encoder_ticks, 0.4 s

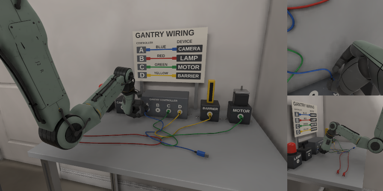R joints 10 6 108 6 -86 -139, 617 -108 49, 73 -45 -52, -15 63 -76, 13, tips 19 34 148, 21 78 150, 8 53 90, -13 48 80. Torso joints 666. Base. Camera -196 -396 398, 90 31 -29, 32 -95 -3
2162,2119,3282,2119,1071,470,13,19,34,148,21,78,150,8,53,90,-13,48,80,666,0,0,2048

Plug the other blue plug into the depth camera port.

2261,2116,3335,2319,970,488,13,19,34,148,20,78,150,8,53,90,-13,48,79,666,0,0,2048
